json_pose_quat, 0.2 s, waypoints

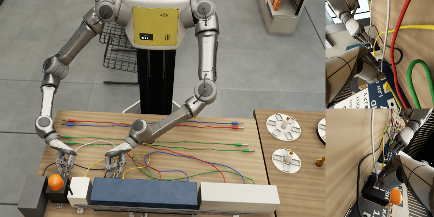R 760 -364 49, 89 0 -45, 0 100 0, 0, tips 17 41 135, 19 59 136, 7 47 71, -11 46 63. L 761 -151 50, 89 -1 -45, 1 100 0, 0, tips 17 -40 134, 18 -60 136, 7 -47 75, -11 -44 66. Base. Camera 1385 48 1246, -65 0 -76, -3 100 3
{"right": {"position": [0.760, -0.364, 0.049], "rotation": [0.522, 0.003, 0.853, 0.000], "gripper": 0.000, "thumb": [0.017, 0.041, 0.135], "index": [0.019, 0.059, 0.136], "middle": [0.007, 0.047, 0.071], "ring": [-0.011, 0.046, 0.063]}, "left": {"position": [0.761, -0.151, 0.050], "rotation": [0.523, 0.003, 0.852, -0.002], "gripper": 0.000, "thumb": [0.017, -0.040, 0.134], "index": [0.018, -0.060, 0.136], "middle": [0.007, -0.047, 0.075], "ring": [-0.011, -0.044, 0.066]}, "base": [0.000, 0.000, 0.000]}

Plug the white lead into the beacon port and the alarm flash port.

{"right": {"position": [0.762, -0.364, 0.049], "rotation": [0.523, 0.002, 0.852, 0.001], "gripper": 0.012, "thumb": [0.015, 0.031, 0.134], "index": [0.017, 0.071, 0.135], "middle": [0.007, 0.048, 0.079], "ring": [-0.011, 0.045, 0.069]}, "left": {"position": [0.763, -0.150, 0.049], "gripper": 0.011, "thumb": [0.015, -0.030, 0.134], "index": [0.016, -0.071, 0.136], "middle": [0.007, -0.047, 0.077], "ring": [-0.011, -0.044, 0.071]}}
